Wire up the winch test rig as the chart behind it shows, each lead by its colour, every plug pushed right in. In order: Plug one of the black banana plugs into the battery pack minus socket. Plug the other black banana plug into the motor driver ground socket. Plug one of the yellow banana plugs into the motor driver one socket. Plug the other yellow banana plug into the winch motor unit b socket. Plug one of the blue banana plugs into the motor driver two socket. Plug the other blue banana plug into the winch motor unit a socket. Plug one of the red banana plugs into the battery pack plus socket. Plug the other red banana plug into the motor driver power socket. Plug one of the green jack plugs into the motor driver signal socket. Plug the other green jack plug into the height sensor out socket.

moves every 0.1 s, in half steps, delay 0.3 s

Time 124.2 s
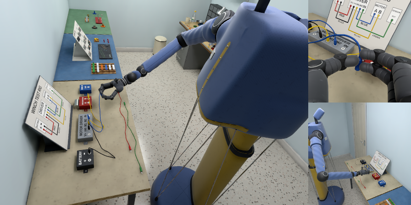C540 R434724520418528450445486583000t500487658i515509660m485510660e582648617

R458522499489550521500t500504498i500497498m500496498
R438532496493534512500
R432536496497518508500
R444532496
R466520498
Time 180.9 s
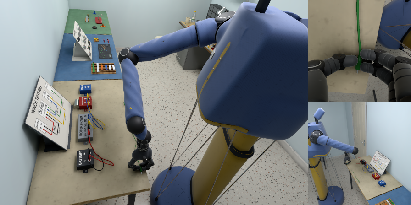C540 R517755402503600494595499530003t500485658i515510660m485511660e483633504

R502470498
R504480500
R502490498
hold
hold
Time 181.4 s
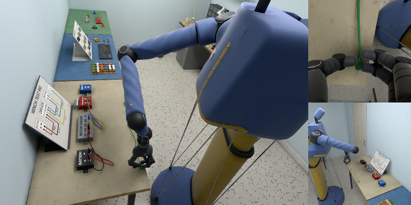C540 R517749402503600493595499530003t500485658i515510660m485511660e481629504

R502494498
R502474500
R498450502498504498500
R487430515491520491500
R476426530483540483500e498474618
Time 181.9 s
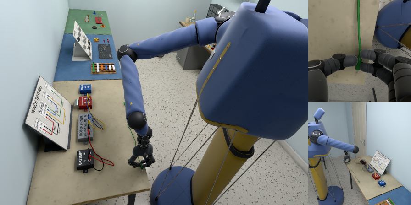C540 R517747402503600493595499530003t500485658i515510660m485511660e481628504

R467440542478552475500e509478648
R465458544476554471500e528498659
R465472544476556469500
R463480546476560465500
R459484549476564463500
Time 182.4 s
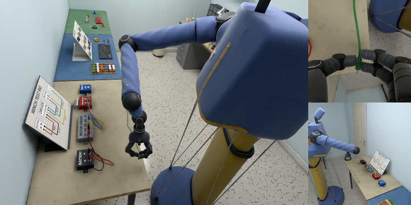C540 R511731409513596477599486497003t500485658i515510660m485511660e482622532

R455488555475566459500
R454492559473570456500
R452496563471572454500e617544641
R450500565471572452500e622542626
R448500565471572450500e623542610
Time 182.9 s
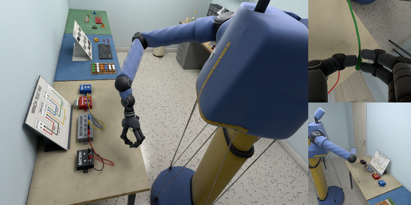C540 R500726421521582447573451452003t500485658i515510660m485511660e502633570

R450502565471572448500e626544596
R450500565471572448500e628542584
R450500567469570448500e627540570
R452502565467568448500e622540558
R450502567465568448500
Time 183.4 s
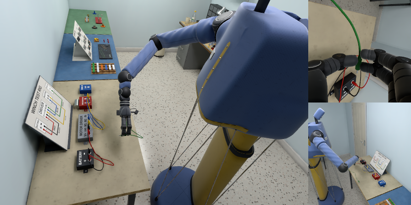C540 R487726438509558419505419442003t500485658i515510660m485511660e532643596

R450502567463566448500
R450500567463566450500
R450502565461564452500
R452500565459564455500
R450500567457564459500e600544500
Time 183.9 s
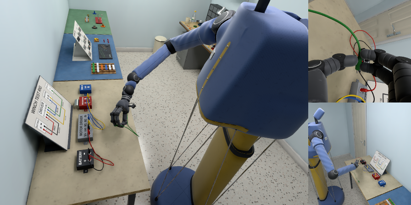C540 R473725455479534408442421483003t500485658i515510660m485511660e561652607

R450500567456562463500e592546490
R448500565454560467500
R446502564454560469500
R440504564452560473500
R436506560452558477500
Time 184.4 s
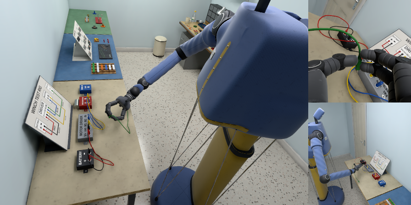C540 R458724472442516420424453546003t500485658i515510660m485511660e584663606

R423514557459552485500e537574425
R411522552467542490500e507568421
R408532530480528495500e475556427
R414540505490514499500e454540437
R433534490
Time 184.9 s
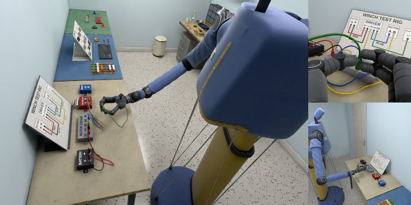C540 R438726489414505449449491585003t500485658i515510660m485511660e595680591

R457526485
R481514487
hold
R500498498
hold
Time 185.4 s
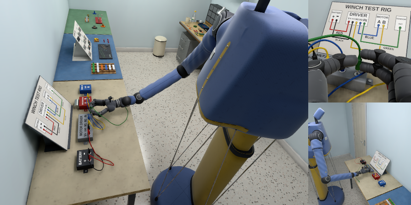C540 R422734488411503454453495588003t500485658i515510660m485511660e586687579

R500498498
hold
hold
R502498498502500500500
R500500498
R498502498502500500500
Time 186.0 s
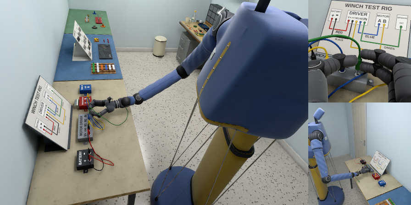C540 R422734488411503454454495589003t500485658i515510660m485511660e585687579

R496504496504500502500
R496504496
R496504496504500500500
R498504496
R498502496
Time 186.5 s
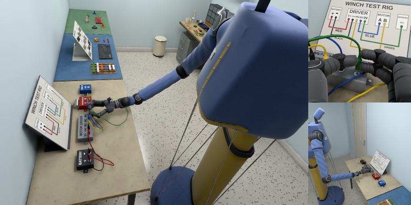C540 R421736488411504454454492588003t500485658i515510660m485511660e584687578

R500502496
R498502496
R500502496
R500502498
R502504498
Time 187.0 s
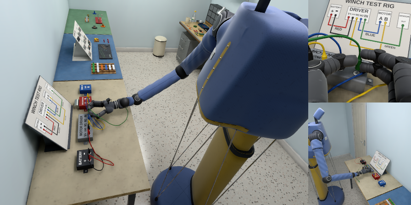C540 R420737487411505454454492588003t500485658i515510660m485511660e583688578

R502504498
R504504498
R502506500
hold
hold
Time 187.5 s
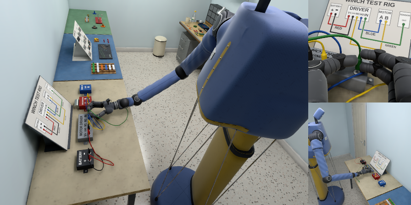C540 R420738487411504454454492588003t500485658i515510660m485511660e583688577

Rt500504498i500497499m500497498
hold
Rt500505497m500496498
Rt500506497i500496498m500495498
hold
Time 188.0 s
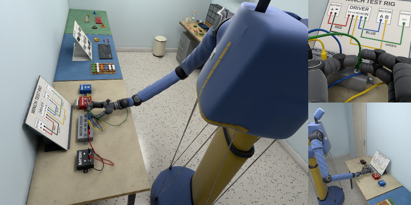C540 R420739487411504454454492588003t500485659i515510660m485511660e583688577

hold
Rt500507496i500495497m500494497
hold
Rt500509495i500494497
R502500500m500493496
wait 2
R502500500t500510494i500493496m500492496
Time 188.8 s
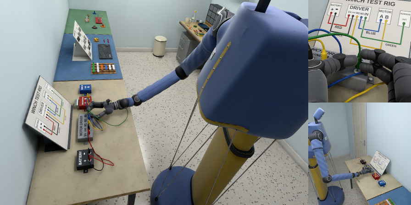C540 R420739487411504454454492588002t500485659i515510660m485510660e583688577

hold
Rt500511493i500492496m500491495
hold
R502502500t500512493i500491496m500490495
R502506500
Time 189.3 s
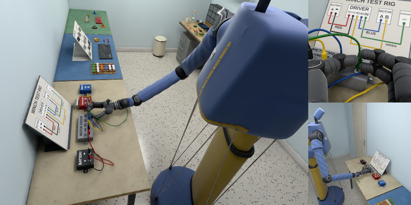C540 R420739487411504454454492588002t500485659i515509660m485510660e583688577

R502510500t500513492i500491495m500489494
R502514502
R502514502t500515491i500490494m500488493
R504518502
R504518502
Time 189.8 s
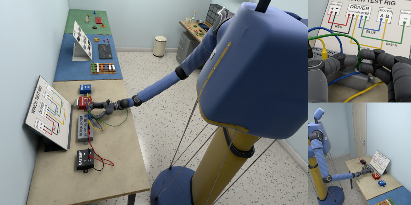C540 R420740487411504454454492588002t500485659i515508660m485510660e583689576

R504518502502500500500t500516490i500489494m500487493
hold
Rt500517489i500488493m500486492
hold
R504512502t500516490i500489493m500487493
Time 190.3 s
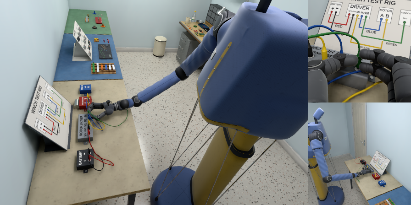C540 R420740487411504454454491588001t500486659i515508660m485510660e583689575

R504504502t500508494i500497496m500495496
R504500502t500499499i500506500m500504499
R502498500t500494500i500510500m500508499
R502496500i500510501m500509500
R502492498t500495500i500506501m500509501
R500490496i500502500m500507501
R498490494t500500499
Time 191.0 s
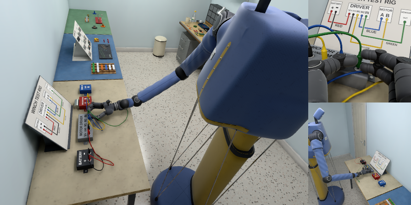C540 R420740487411505454454491588010t500482659i515515659m485514659e583689576

R498490496t500501500m500499500
hold
Rm500497500
R502498498
hold
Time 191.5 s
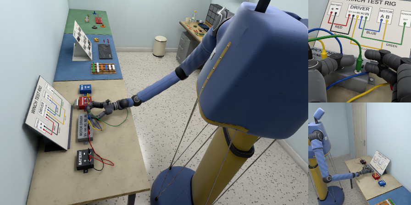C540 R419739486411504454454491588017t500480658i515519660m485521660e583689576

Rt500504500i500495500m500495500
R500498496
Rt500504500m500495500
R500498496t500503500i500495500m500495500
R500498496t500499500m500500499
Ri500495501m500501500
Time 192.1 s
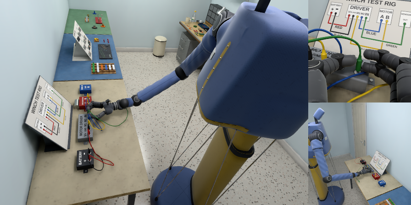C540 R419739486411504454454491588009t500484658i515515660m485515660e583689575

Ri500495500
Ri500499500
Rt500506497i500496497m500495498
Rt500512494i500492495m500490495
Rt500516491i500488493m500487493
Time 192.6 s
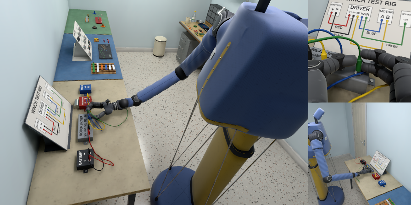C540 R419739486411504454454491588007t500483659i515509660m485515660e583689575

Rt500515491
Ri500488493m500487493
hold
hold
hold
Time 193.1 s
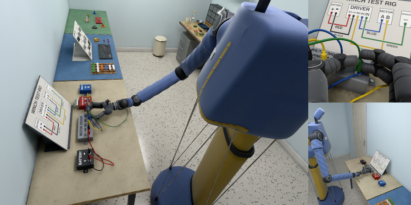C540 R419739486411504454454491588002t500487657i515509659m485513660e583689575

R502502498
R502506498
R502510498
R504514500
R504516500
R504518498
R504518498
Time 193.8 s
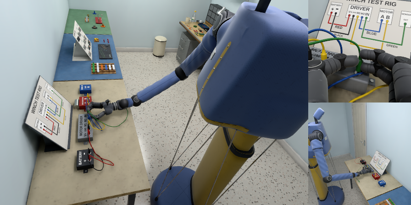C540 R419739486411504454454491588001t500487657i515509659m485512659e582689575

R504516498
hold
hold
R504508498t500513492i500489494m500489494
R504502498t500506496i500496497m500495497
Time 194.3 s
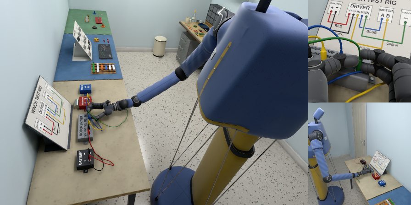C540 R419740486411504454454491588001t500487657i515509659m485512659e582690574

Rt500498500i500505500m500502500
R504502498500500500500t500494501i500508500m500505500
Ri500508501m500505501
Rt500495502i500506501m500505501
Rt500499501i500502501
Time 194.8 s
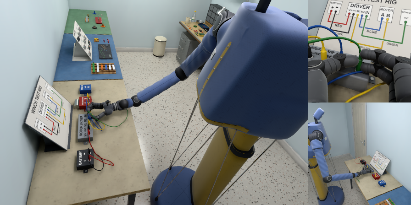C540 R419741486411505454454491588005t500485657i515512659m485514660e583690575

Rm500504501
R504498502t500497500i500503500m500508501
R519484509t500494500i500504500m500510501
R535470518t500495500m500510501
R558456532502494498500t500498500m500504500
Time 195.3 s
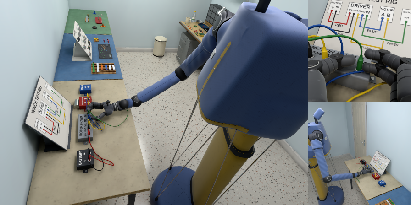C540 R419741486411505454454491588015t500481659i515519660m485517660e583690575

R571448542506488496500m500498500
R567454546515476489500
R555464541521464485500
R547472541529456480500m500498500
R551478543535454478500
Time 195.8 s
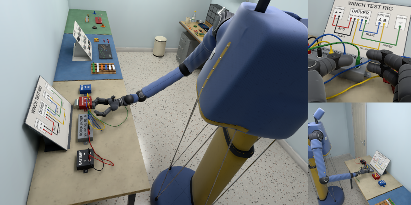C540 R432732494414509450449490585026t500476659i515522660m485525661e593678593

R551480549541454477500
R555484551545454477500
R553486551549456477500
R551490551553458479500
R549496549555460480500
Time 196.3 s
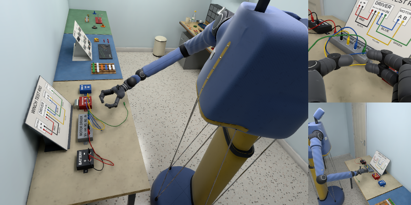C540 R446728505441540430420481557024t500476659i515523660m485522661e584648618

R549500549555462480500
R547504547557464482500
R547506545559466484500
R547512543561466484500
R547518541561468484500
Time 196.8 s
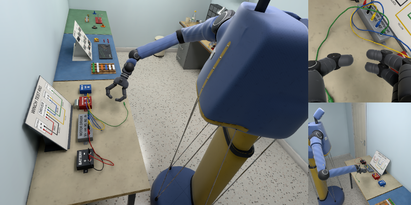C540 R460728519472577443404479518024t500476659i515523660m485522661e571630624

R542530537563470486500
R540540536563470486500e403510448
R532554526551474489500e407500452
R521570519536484492500e421484463
R515570511522492497500e440480474
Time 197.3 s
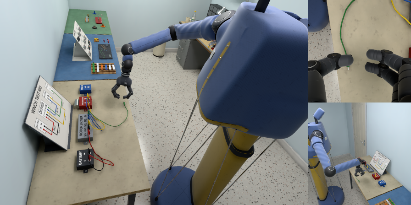C540 R473735532493599485402490482024t500476659i515523660m485522661e551629617

R506552504e467490484
R504530500
hold
hold
R500496498
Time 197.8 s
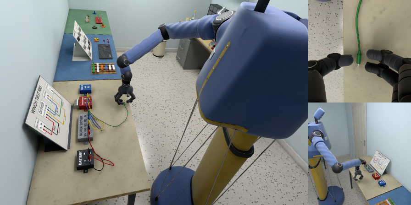C540 R477751536498600507405500470024t500476659i515523660m485522661e539626611

hold
hold
hold
R502496498
hold
hold
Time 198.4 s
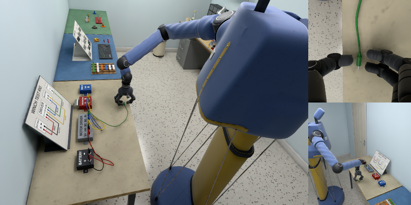C540 R477751536498600507405500470024t500476659i515523660m485522661e539627611

Rt500502500i500498500m500498500
R502498500500500498500t500502499i500498499m500498499
R500502502t500501500i500499500
R500506502t500501499i500498499m500498499
R500506500t500500501i500499500m500499500
R502506498t500502499i500498499
R502506498t500501500i500499500
R502508498t500502499i500499500m500499500
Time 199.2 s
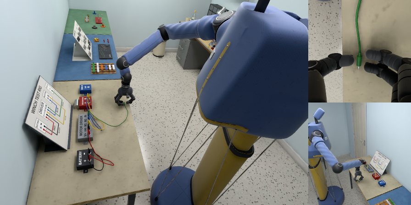C540 R477753537499600507405501470020t500478658i515520660m485520660e539627611

R502508500t500500501m500500501
R502508500
R502508498
R502508496
R502496498i500501501
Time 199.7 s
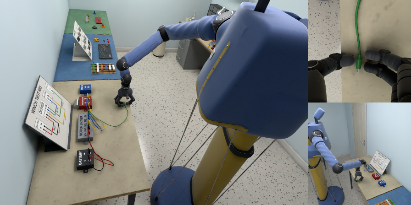C540 R477756537499600507405501470018t500479659i515519660m485520660e539628610

Rm500500499
hold
hold
hold
hold
Rt500503500i500498501m500498501
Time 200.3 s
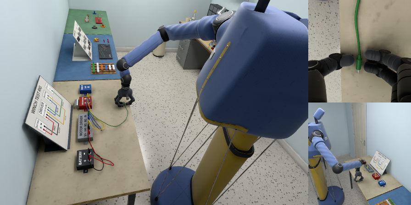C540 R476756537498600506405500470018t500479659i515519660m485520660e539629610

R504498498t500505499i500495500m500496500
Rt500505499m500495500
R504500498t500504500i500495500m500495500
Rt500503500i500496500m500495500
Rt500503500i500496500m500495500
R502500498t500498500i500496501m500501500
Ri500496501m500501500
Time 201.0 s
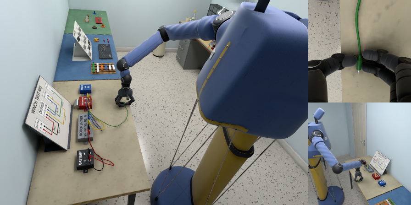C540 R477756537498600506405500470007t500484659i515514659m485514660e540629610

R502502498i500496501
Rt500501500i500501500
Rt500504498i500499499m500497498
hold
Rt500504499
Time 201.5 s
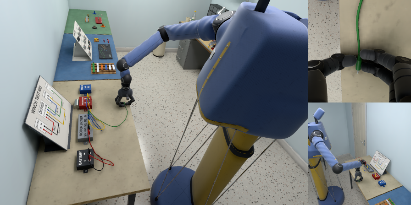C540 R476756537498600506405500470006t500483659i515509660m485514660e539629610

Rt500503499m500498499
hold
R502496498
R502492498
R502488498
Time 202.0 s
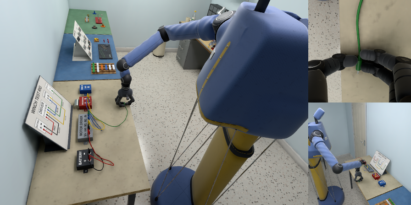C540 R477756537498600506405500470004t500485658i515510659m485513659e540629610

R502480498
R502470498i500498499m500498499
R502466498t500503499i500497499m500497499
R502468498
R502480498t500504498i500497499m500496499
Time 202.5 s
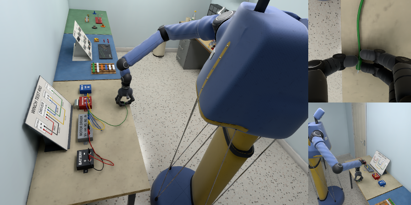C540 R477753537498600507405500470003t500486658i515509659m485512659e540627611

R502490500500500500500i500496499
Rt500505497i500496498m500495498
Rt500506497i500495498
R500496498m500494498
R500478498t500507496i500495497m500494497
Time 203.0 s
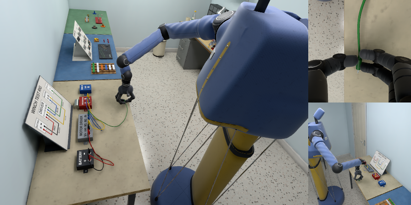C540 R477749537498600506405500470002t500486658i515508660m485512660e540626612

R500454498498502500500t500508496i500494497m500493497e499468514
R490432507486512501500e522450537
R477422519470526502500e556446557
R464430532456536503500t500509495i500493496m500492496e586458565
R453444541448542505500t500510495i500492496m500491496e598466562
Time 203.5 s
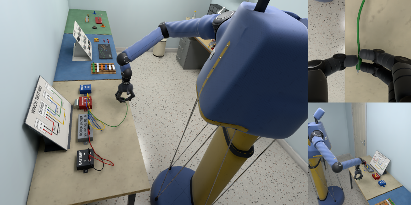C540 R476741537498600503404499474001t500486658i515508660m485512660e541620615

R443460546444544508500t500510494e600474554
R437470548442544510500t500511494i500491495m500490495
R435478548443542514500
R435484550445542516500t500512493i500490495
R435490550447542519500i500490494m500489494
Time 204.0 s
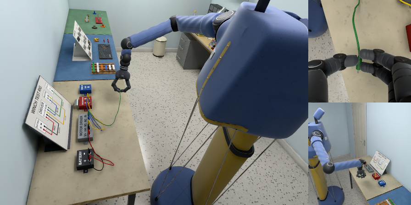C540 R462728547487592463401491512001t500487659i515508660m485511661e562612629

R437494550447540521500
R437496548450540525500t500513492i500489494m500488494
R435498550452540527500
R435500546456540529500t500514491i500488493m500487493e535564484
R435502544458540531500e526578474
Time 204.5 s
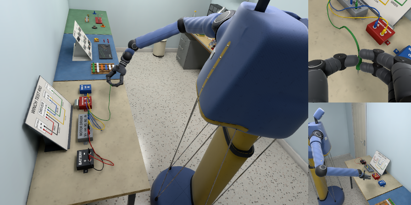C540 R444725559457564437414492550000t500487659i515508660m485511661e578617632

R432504538462542532500t500515490i500487492m500487492
R430508535466542534500
R422514529472540534500t500516490m500486492
R413522524478536531500
R410532508485526523500
